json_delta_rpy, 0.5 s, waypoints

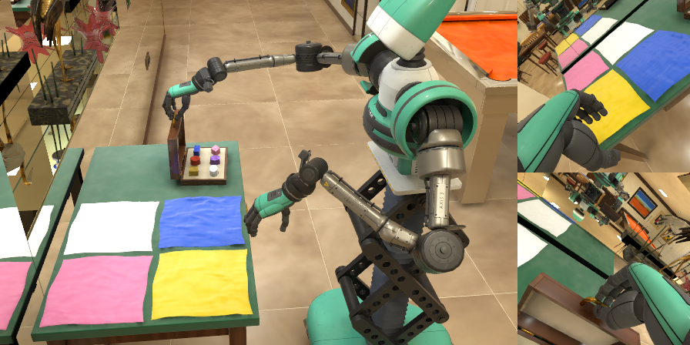R 678 -362 1014, 26 -2 -97, 96 -7 26, 4, tips 16 37 124, 21 55 125, 4 56 125, -12 56 121, -28 52 110. L 420 208 961, -1 -8 -100, -99 15 0, 56, tips 15 -11 125, 21 -82 125, 4 -82 125, -12 -83 121, -28 -85 109. Base. Camera 553 1288 1806, -8 -84 -53, -100 10 0

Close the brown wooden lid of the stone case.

{"right": {"position": {"x": -62.7, "y": 3.3, "z": -1.2}, "rotation": {"roll": -0.4, "pitch": -5.9, "yaw": 0.0}, "grip": 0.00, "thumb": {"thumb_x": 0.7, "thumb_y": 11.3, "thumb_z": -3.7}, "index": {"index_x": -0.6, "index_y": -7.4, "index_z": -2.6}, "middle": {"middle_x": 0.3, "middle_y": -3.4, "middle_z": -1.6}, "ring": {"ring_x": 0.2, "ring_y": -0.2, "ring_z": 0.0}, "little": {"little_x": 0.2, "little_y": 0.9, "little_z": 0.0}}, "left": {"position": {"x": -0.2, "y": -0.5, "z": 0.4}, "rotation": {"roll": 0.0, "pitch": -0.1, "yaw": 0.0}, "grip": 0.59, "thumb": {"thumb_x": -0.2, "thumb_y": -0.5, "thumb_z": 0.1}, "index": {"index_x": -0.1, "index_y": 0.8, "index_z": 0.0}, "middle": {"middle_x": 0.0, "middle_y": 0.5, "middle_z": 0.0}, "ring": {"ring_x": 0.0, "ring_y": -0.2, "ring_z": 0.0}, "little": {"little_x": 0.2, "little_y": 1.2, "little_z": 0.0}}}
